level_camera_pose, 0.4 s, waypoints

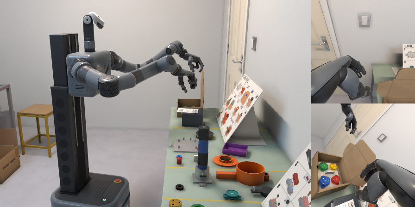R 187 390 1696, 30 95 8, 76 -29 58, 36, tips 17 21 123, 26 73 125, 6 73 125, -13 40 67. L 272 343 2034, 17 81 -56, -97 3 -25, 35, tips 17 -21 124, 26 -73 125, 6 -73 125, -13 -40 67. Base. Camera 582, 0 27 96, 100 0 0
R547598674530595508576471558036t500500500i500500500m500500500r500500500 L568586759517581444403503475035t500500500i500500500m500500500r500500500 B500500500

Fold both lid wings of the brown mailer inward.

R552591664523596518594474520036 L571586754506583444401496483036t500501500
